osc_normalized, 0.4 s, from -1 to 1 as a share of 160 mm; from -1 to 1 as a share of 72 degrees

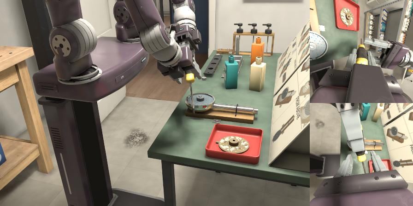R 352 -47 197, 17 67 -72, 95 8 30, 55. L 342 -9 214, 27 -70 -66, -13 -71 69, 30. Base. Camera 618 -927 577, -36 82 -45, 93 37 -7

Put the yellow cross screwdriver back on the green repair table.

[-0.036, -0.147, 0.153, 0.000, 0.000, 0.000, -0.16, -0.001, 0.033, 0.038, 0.062, 0.031, 0.007, 0.56, 0.000, 0.000, 0.000]
